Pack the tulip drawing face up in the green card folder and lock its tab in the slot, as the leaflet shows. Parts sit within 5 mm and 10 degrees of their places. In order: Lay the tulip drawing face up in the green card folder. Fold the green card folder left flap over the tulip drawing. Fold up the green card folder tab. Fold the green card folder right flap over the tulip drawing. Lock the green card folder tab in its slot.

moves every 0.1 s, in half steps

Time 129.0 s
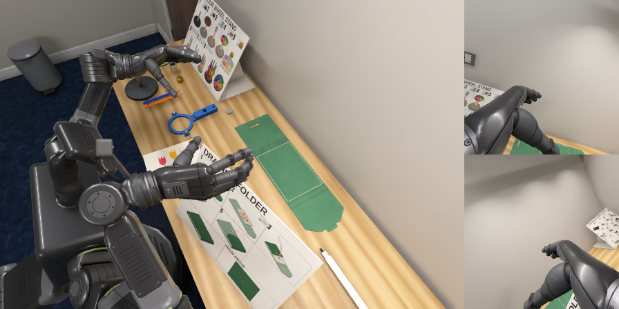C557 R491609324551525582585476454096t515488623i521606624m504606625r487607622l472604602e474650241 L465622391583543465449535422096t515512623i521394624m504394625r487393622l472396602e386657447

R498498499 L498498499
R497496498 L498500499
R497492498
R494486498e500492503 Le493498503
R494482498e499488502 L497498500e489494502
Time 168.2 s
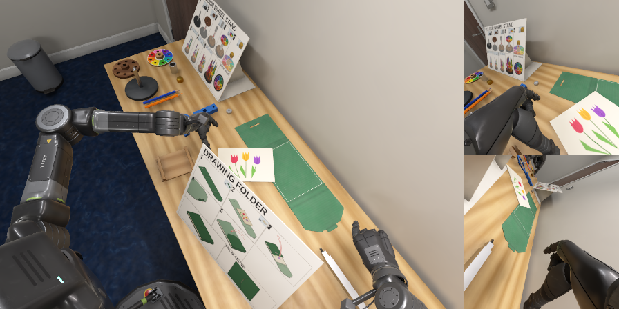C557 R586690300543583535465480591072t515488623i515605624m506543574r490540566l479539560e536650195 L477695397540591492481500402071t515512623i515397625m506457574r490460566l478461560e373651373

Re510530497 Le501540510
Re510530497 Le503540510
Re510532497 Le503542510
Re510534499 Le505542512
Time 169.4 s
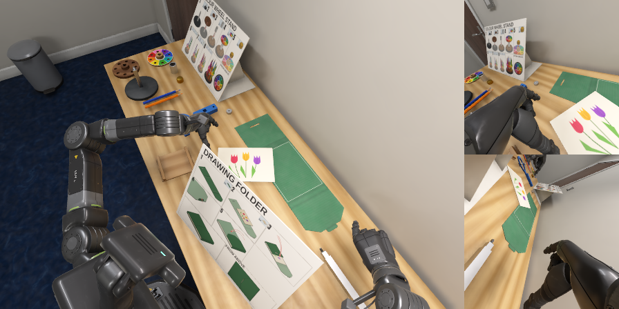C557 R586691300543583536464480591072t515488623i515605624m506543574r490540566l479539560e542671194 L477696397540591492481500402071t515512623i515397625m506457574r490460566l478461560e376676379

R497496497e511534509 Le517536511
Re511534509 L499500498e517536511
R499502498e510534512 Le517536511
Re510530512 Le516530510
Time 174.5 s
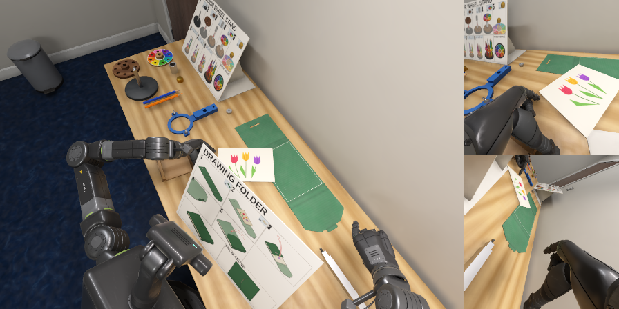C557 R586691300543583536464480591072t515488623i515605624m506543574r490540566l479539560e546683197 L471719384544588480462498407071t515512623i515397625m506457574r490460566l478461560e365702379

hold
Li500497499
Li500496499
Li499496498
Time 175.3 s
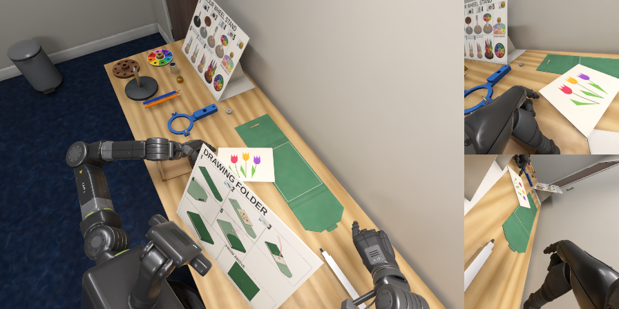C557 R586691300543583536464480591072t515488623i515605624m506543574r490540566l479539560e546683197 L471719384545587481462499407073t516513623i516393623m506457574r490460566l478461560e364702379

Li499501500
hold
Lt499499500
L499506498i499502500
Li499502501
L504502499i499503501
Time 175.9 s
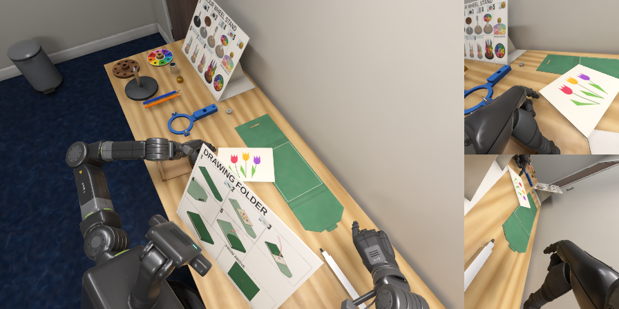C557 R586691300543583536464480591072t515488623i515605624m506543574r490540566l479539560e546683197 L471719384545587481462499407074t516513622i516393623m506457574r490460566l478461560e364702379

L514498501i498504501
L522496508500502500500t499498501i499503501
L526498512
L524498516500504500500t500500501
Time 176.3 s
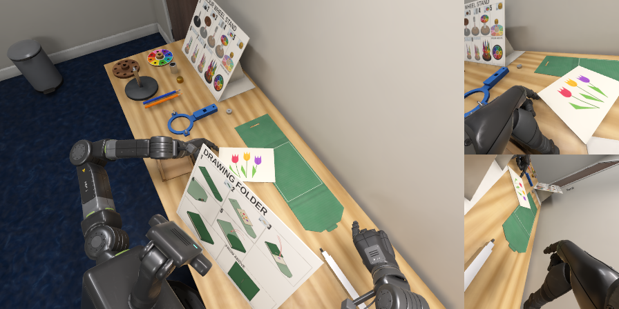C557 R586691300543583536464480591072t515488623i515605624m506543574r490540566l479539560e546683197 L474719385544588481462499408072t515512623i514395624m506457574r490460566l478461560e368702381

L524498516
L523498518500502500500
L524500516500502500500e521494509
L524500516500502500500i501501500e522492508
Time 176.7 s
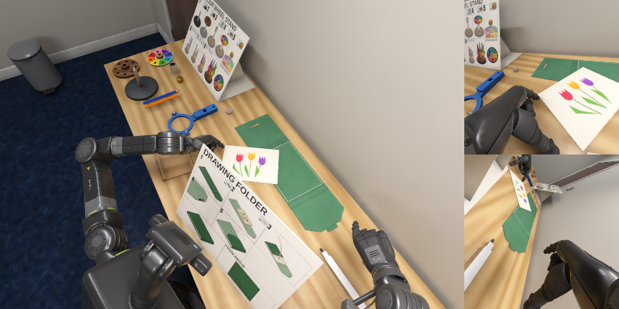C557 R586691300543583536464480591072t515488623i515605624m506543574r490540566l479539560e546684197 L479719389544588480460499408071t515512623i514396624m506457574r490460566l478461560e372701383

L526500515500504500500e525494508
L527498514501504502500
L527500514503502503500i500502500
L527500514502502506500i500504501
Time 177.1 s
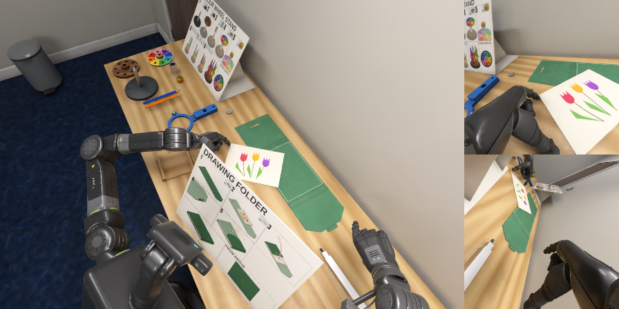C557 R586691300543583536464480591072t515488623i515605624m506543574r490540566l479539560e546684197 L485719393543588480458500409070t515512623i515397624m506457574r490460566l478461560e377699384

L529500512504502507500i500505502
L529500510504502507500i500505502
L529500510504504507500
L522500508502502506500i500501500
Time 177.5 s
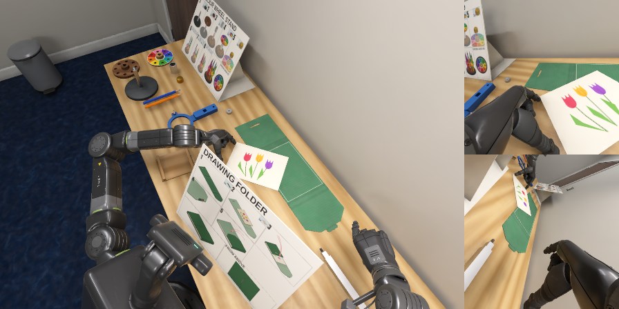C557 R586691300543583536464480591072t515488623i515605624m506543574r490540566l479539560e546684197 L491718395538591482456501410068t515512623i515402626m506457574r490460566l478461560e385698386

L510502502501502504500i501499499
L502502499i501498499
Li501500500
Li500501501
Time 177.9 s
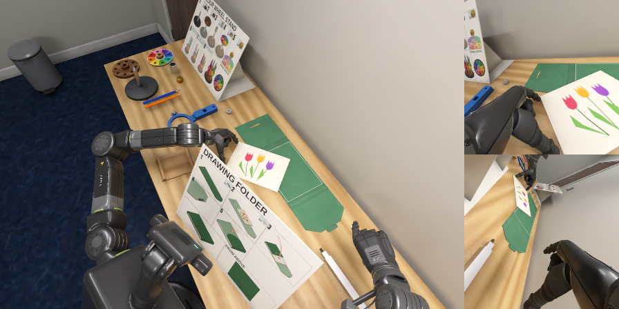C557 R586691300543583536464480591072t515488623i515605624m506543574r490540566l479539560e546684197 L492718396536592483456501410068t515512623i516401625m506457574r490460566l478461560e387697386

Li500502501
hold
Li500499499
hold
Li499500500
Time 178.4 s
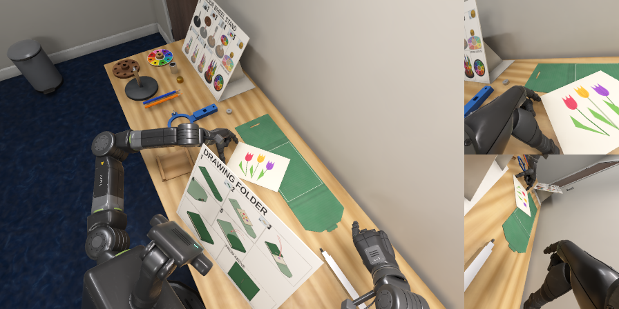C557 R586691300543583536464480591072t515488623i515605624m506543574r490540566l479539560e546684197 L492718396536592483456501410068t515512623i516401625m506457574r490460566l478461560e387697386

Li500502501
hold
Li500501500
L495502491i500500499
L489500481500498500500
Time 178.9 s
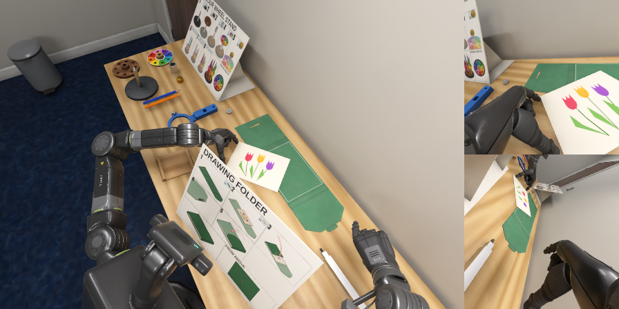C557 R586691300543583536464480591072t515488623i515605624m506543574r490540566l479539560e546684197 L492719396536592483456501410069t515512623i516400625m506457574r490460566l478461560e387697386

L487500472499496498500
L489498468499492498500
L500498479501496502500i500503501
L515498496502504506500i499504502e525488502
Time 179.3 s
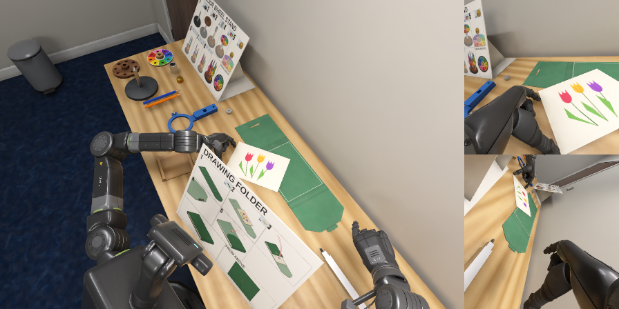C557 R586691300543583536464480591072t515488623i515605624m506543574r490540566l479539560e546684197 L491719391537592485459501409068t515512623i516401625m506457574r490460566l478461560e386697386

L525498508505510509500i500505502e531486503
L529500512505514509500
L530500514506514510500
L530498514508516509500
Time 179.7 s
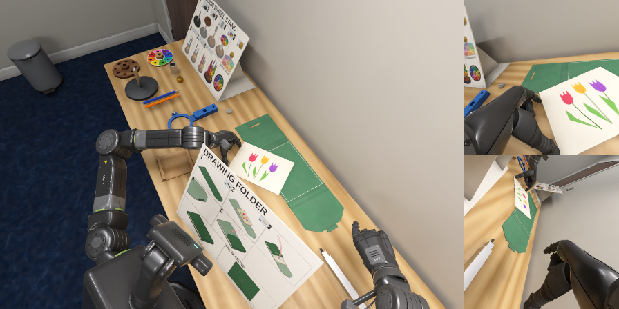C557 R586691300543583536464480591072t515488623i515605624m506543574r490540566l479539560e546684197 L496718393530594485451502413066t515512623i515406627m506457574r490460566l478461560e393695386

L532498513508516509500
L530498511506514508500i500499500
L532498510506514508500i500498499
L531498508506514508500i500496499
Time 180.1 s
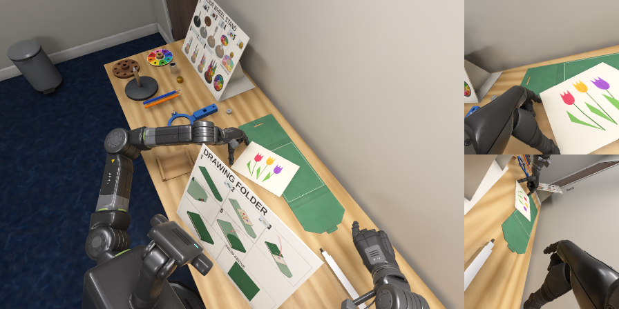C557 R586691300543583536464480591072t515488623i515605624m506543574r490540566l479539560e546684197 L502718396522597487442503418067t515513623i515406627m506457574r490460566l478461560e400694386

L531498508508514509500i500496499
L532498507509514508500i500498500
L532498507508514506500i500495499
L529498507508514506500i500493498
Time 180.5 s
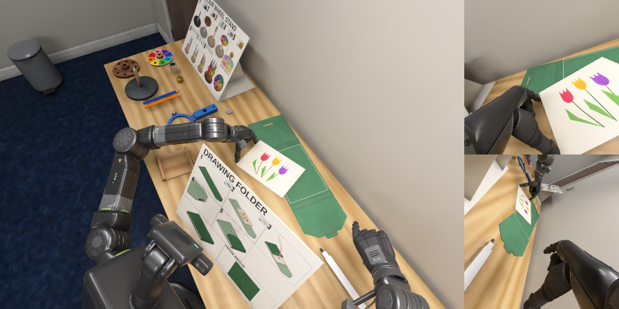C557 R586691300543583536464480591072t515488623i515605624m506543574r490540566l479539560e546684197 L509718397515598491434503425069t515513623i515401626m506457574r490460566l478461560e408692386

L521498503507510505500i500493498
L508498501
hold
hold
Lt501498501
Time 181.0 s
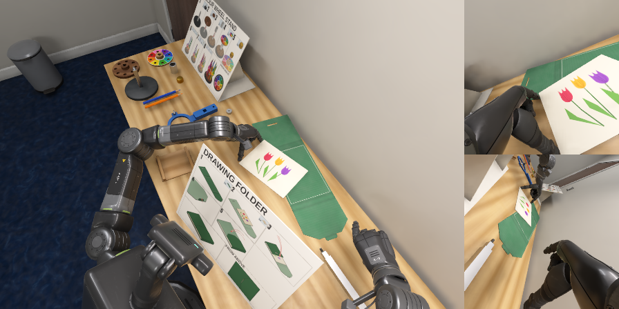C557 R586691300543583536464480591072t515488623i515605624m506543574r490540566l479539560e546684197 L512718398512599493431503428073t515513623i515394624m506457574r490460566l478461560e411692385

hold
L498500501
hold
hold
L497500500
hold
Lt500497501
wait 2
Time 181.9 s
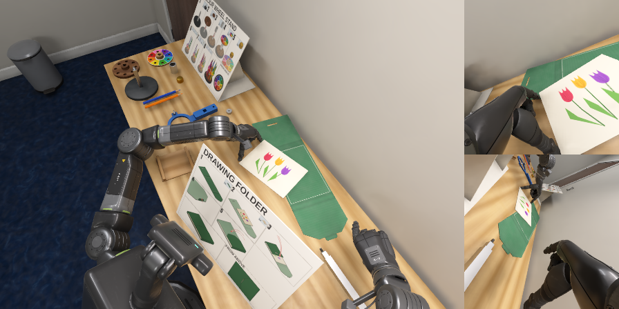C557 R586691300543583536464480591072t515488623i515605624m506543574r490540566l479539560e546684197 L511718398512599492431503428072t516513623i515394624m506457574r490460566l478461560e411692385

Lt499497501
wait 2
R495506512504506507500t500504501i500490502
R492514525506514516500t500510501i500484501
R491520536508520522500t500511501i500484497
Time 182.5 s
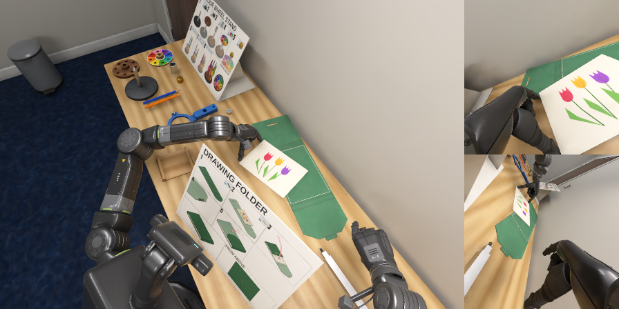C557 R585693302540585535469476592062t515492624i515596625m506543574r490540566l479539560e546684197 L512718398512599492431503428072t516512623i515394624m506457574r490460566l478461560e411692385

R490522540509522523500t500512500i500488491
R488526544511522525500t500510495i501489483
R488526544512522527500t500512488i501493488 Lt498497501
R488524544512522527500t500512483i500497492
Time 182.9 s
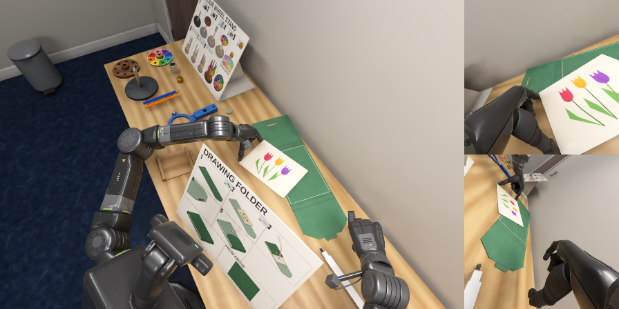C557 R583698311530588536489465593038t516508620i516579610m506543574r490540566l479539560e547684201 L512718398512599492431503428072t516512623i515394624m506457574r490460566l478461560e411692385

R489524543512524527500t501510491i500497498
R488526544511524525500t500511501i501489496m500500498r500500498l500501498e502488527
R489526543511522525500t500501497i500499499m500501500r501500500l501500500
R486524543511522525500m500500501r500500501
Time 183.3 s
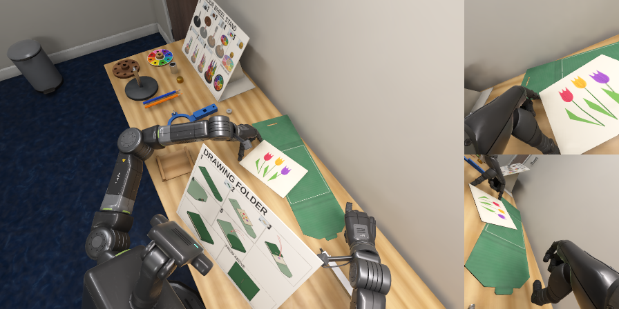C557 R581704320520590539511458590023t516520612i517572606m506543573r490540565l479539558e548682205 L512718398512599492431503428072t515512623i515394624m506457574r490460566l478461560e411692385

R489526543512524527500i499506501r500500501l500500501 L499500498500502500500
R489526543512524527500
R490526540511522525500
R488530536509520523500e498486535 Lt499498500
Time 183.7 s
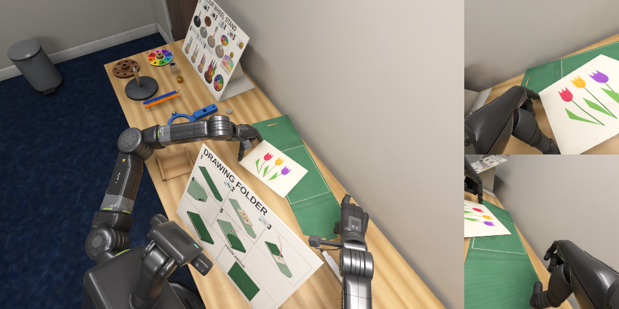C557 R579710329509589544533456583029t516516607i516578607m506543575r490540566l478539559e548681211 L512718398512599492430503429071t515512623i515394624m506457574r490460566l478461560e411692385

R490532529507516518500
R493530516506510510500
R495528507 Lt499498501
R498528501501502502500
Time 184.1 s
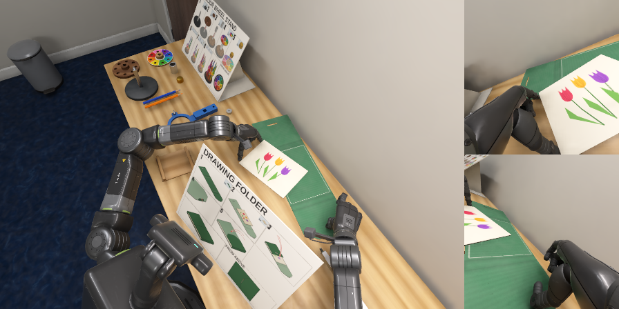C557 R577717334505588547544456578029t516516607i516578607m506543575r490540566l478539559e548680215 L512718398512599492430503429072t515512623i515394624m506457574r490460566l478461560e411692385

R499524498
R499522498 L498500501t500499500
hold
hold
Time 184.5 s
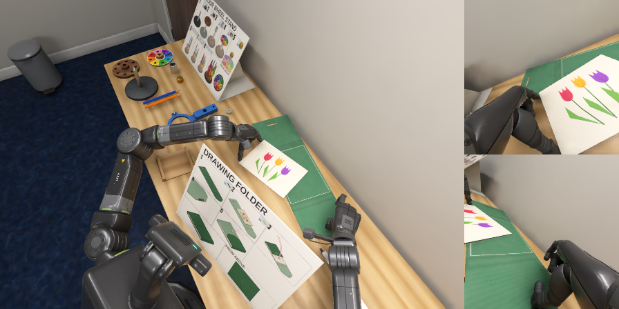C557 R577717333505588547544456578028t515518607i516578607m506543575r490540566l478539559e548680215 L511718398512599492430503428071t515511623i515394624m506457574r490460566l478461560e411692385

hold
Rt501497500 Lt499499500
Rt502496501
L499500496504500502500
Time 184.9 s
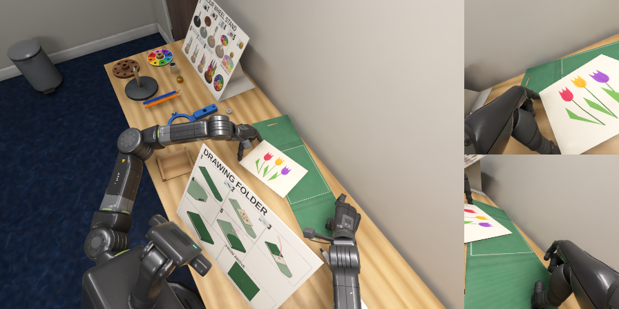C557 R577717334504589546544457579027t515518606i516578607m506543575r490540566l478539559e548680215 L511718398512599492430503428072t515512623i515394624m506457574r490460566l478461560e412692385

L501500492507500505500
Rt502495500 L509500492508504506500t499498500e515490496
Re501504504 L519502497507512505500t500498500e522492495
L527500501507516505500t501497500
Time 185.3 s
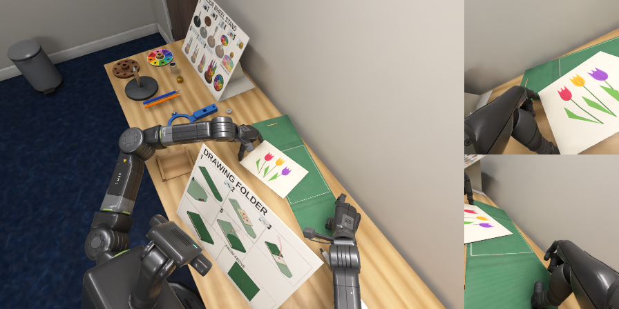C557 R577717334504589546544457579028t515518607i516578607m506543575r490540566l478539559e548680216 L512719398508600495429503430072t514512622i515394624m506457574r490460566l478461560e414690384

L530500501507518505500t501496501
Rt503495500 L531500500507518505500
Rt503494500 L530500498507518502500t501497501i501500500
L529500497507518502500
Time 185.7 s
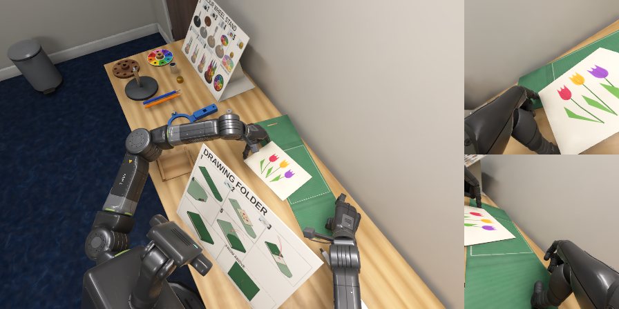C557 R577717334504589546544457579028t515517607i516578607m506543575r490540566l478539559e548679216 L519719398504600499420502440071t514512622i515395624m506457574r490460566l478461560e420690383

Rt503494500 L530500495507518502500t502496501
L530500495508516504500
L530500495508516504500i501497499
Rt504494499 L529502494507518502500
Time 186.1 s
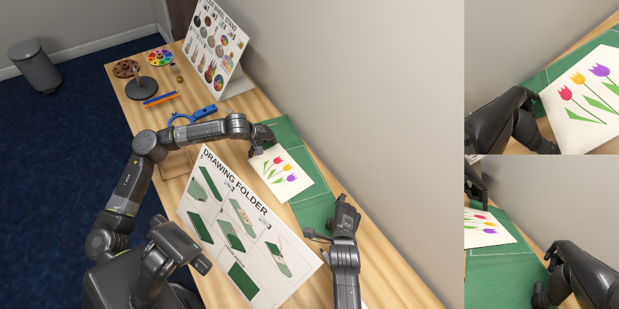C557 R577717334504589546544457579029t515517607i516578607m506543575r490540566l478539559e548679216 L524718398501600503413502450069t515510623i515397625m506457574r490460566l478461560e426690381

L530502493507518502500i501496499
L529502491507518502500i501496499
Rt504493499 L529502491507518502500
L528502492508516501500
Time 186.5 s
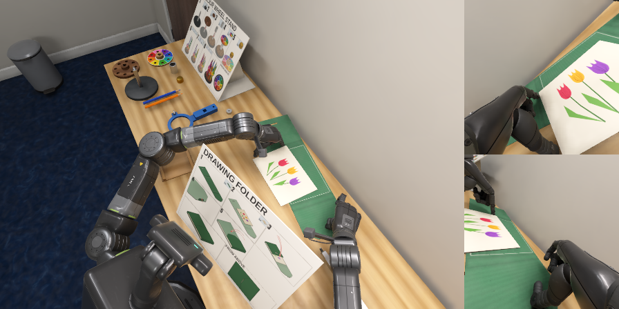C557 R577717334504589546543457579029t516517607i516578607m506543575r490540566l478539559e548679216 L530718397499600507408502461071t515510623i516393623m506457574r490460566l478461560e432690379

Rt503493499 L526502491508516501500
L519502492i500499500
L509502495502506499500
Rt503493498 Li499499500
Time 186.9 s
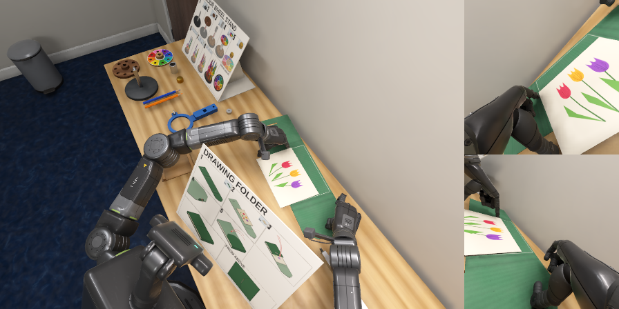C557 R577717334504589546543457579029t516517607i516578607m506543575r490540566l478539559e548679216 L534718396498599510405502468071t515511623i516393623m506457574r490460566l478461560e435690377

Lt502497501
hold
Li500501500
hold
hold
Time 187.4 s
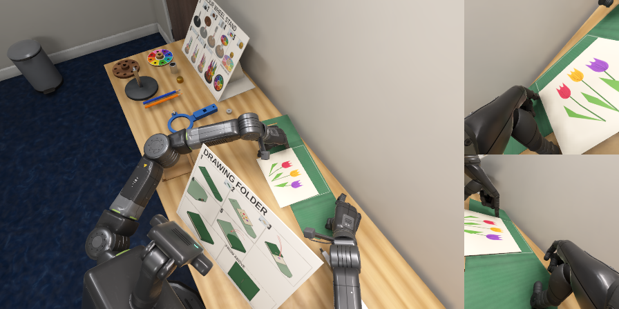C557 R577717334504589546543457579029t516516607i516578607m506543575r490540566l478539559e548679216 L534718396499599510405502469071t515511623i515395624m506457574r490460566l478461560e435690377

Rt503492498 Li500498499
Lt502497501
Rt503492497 Lt503497501i501497499
Li501496499
Le499494498
Le497484497
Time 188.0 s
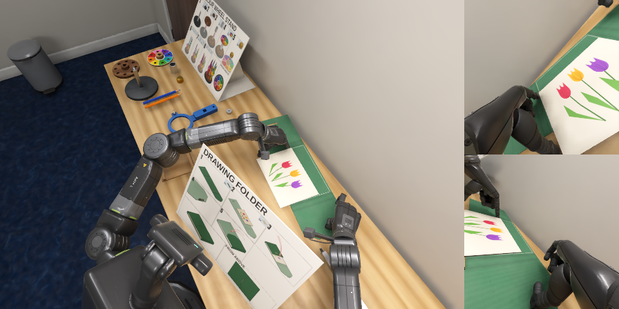C557 R577717334504589546543457579030t516516607i516578607m506543575r490540566l478539559e548679216 L534718396499599511405502469071t515511623i516393623m506457574r490460566l478461560e435690377

Lt503497501i500498499e495472494
Le495464491
Lt502496501e497464490
Li499501501e498464488
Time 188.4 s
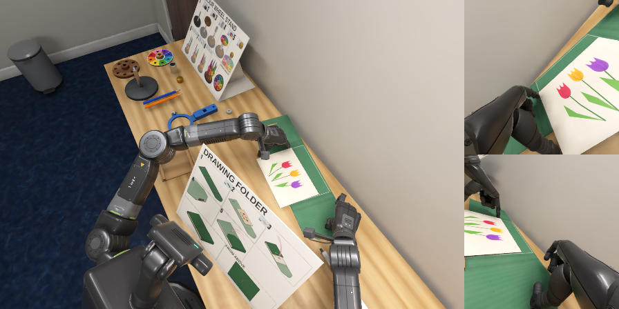C557 R577717334504589546544457579030t516515607i516578607m506543575r490540566l478539559e548679216 L534718396499599510405502469071t515511623i516392623m506457574r490460566l478461560e434683375

Rt503494496 Le498466488
R502520499502502499500e501502504 Li500502501e500470487
Re505514503 Lt502498500
hold
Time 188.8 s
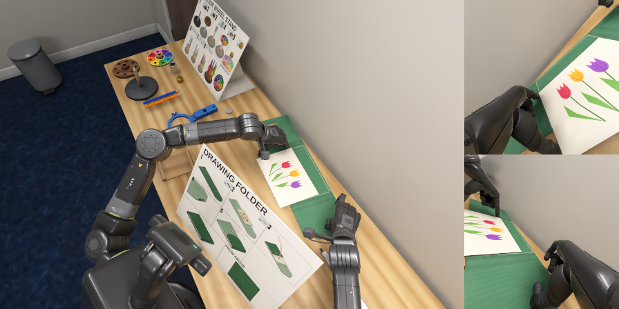C557 R577717334505589546544457579030t516515607i516578607m506543575r490540566l478539559e548679216 L534718396499599511405502469069t515509623i515394624m506457574r490460566l478461560e433676373

Lt502498500
R502520499 Lt503498500
Lt502499500
Lt502499500
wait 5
Rt502494497
hold
L500496500i500501500
L497478503502502499500
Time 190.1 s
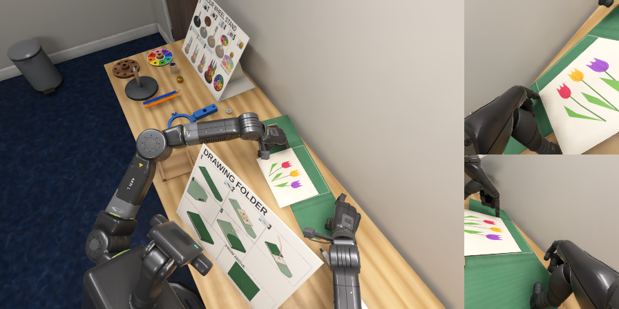C557 R577717334504589546544457579030t516515607i516578607m506543575r490540566l478539559e548680216 L534718396499599510405502469070t516510622i515394624m506457574r490460566l478461560e433677373

L495464497503510497500t501499500
L486468478506532495500t499502501i500499500e477496509
L481488459509552495500t498503500e466506518
L479498447510562497500t498503500
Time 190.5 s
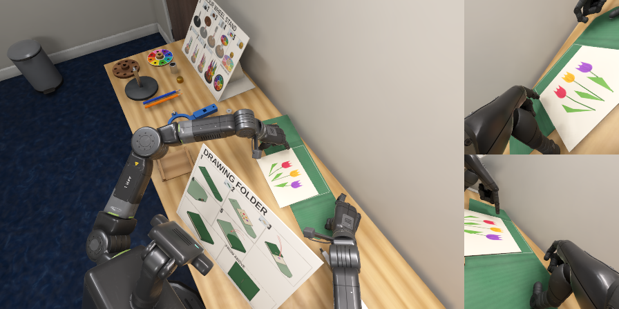C557 R577717334505589546544457579030t516515607i516578607m506543575r490540566l478539559e548680216 L532714392503599514401505489071t516511623i515394624m506457574r490460566l478461560e429676375

L478500446510564497500
L478502446510566497500
L478502446510566497500
L478502446510566497500e488528513
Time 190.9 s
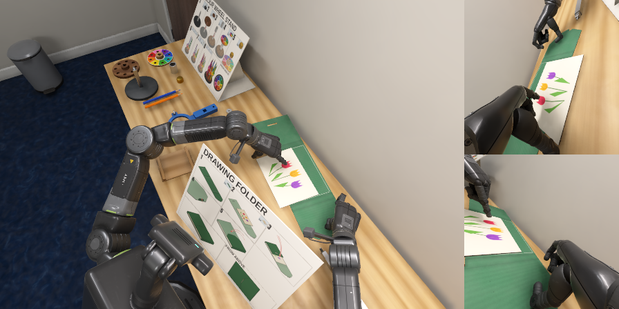C557 R577717334505589546544457579030t516515607i516578607m506543575r490540566l478539559e548680215 L528714381514597519407506535072t515512623i515394624m506457574r490460566l478461560e423681379

L478502446509564495500e499528511
L479504447510564497500e504526507
L479504447509566498500e514526504
L479504447509566498500e517522501
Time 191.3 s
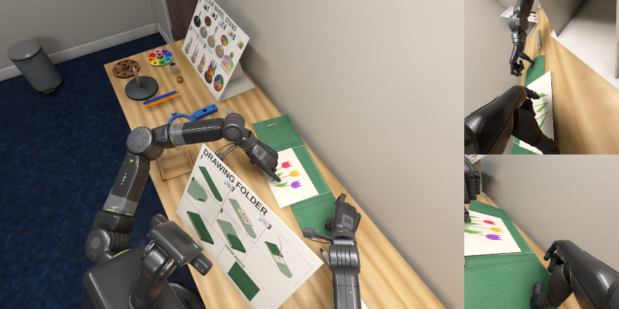C557 R577717334505589546544457579030t516515607i516578607m506543575r490540566l478539559e548679215 L524714370525595517432505573072t515512623i515394624m506457574r490460566l478461560e422686381

L481504450509562498500e520520499
L486510459509550498500e520520499
L492514472506536498500e517516499
L500522487502520499500
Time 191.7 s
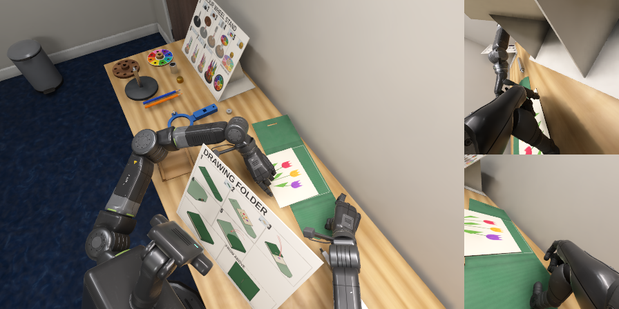C557 R577717334505589546544457579030t516515607i516578607m506543575r490540566l478539559e548680216 L521716362532594512463501593072t515512623i515394624m506457574r490460566l478461560e425689381

L505522496
hold
L503504503
L511500507501500502500
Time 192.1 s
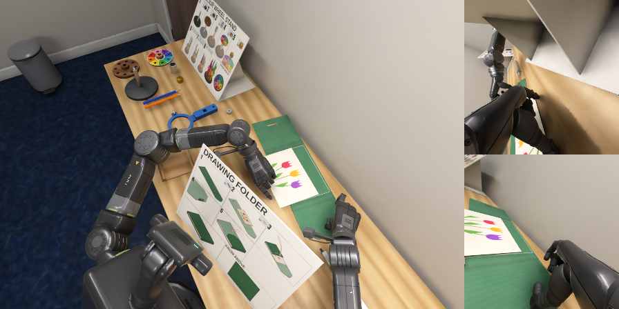C557 R577717334505589546544457579030t516515607i516578607m506543575r490540566l478539559e548679216 L522719361533594511466501594072t515513623i515394624m506457574r490460566l478461560e426691381

L518502509500502500500
L521500509500504500500
L519500510500504500500
L522498510500504500500t500499500
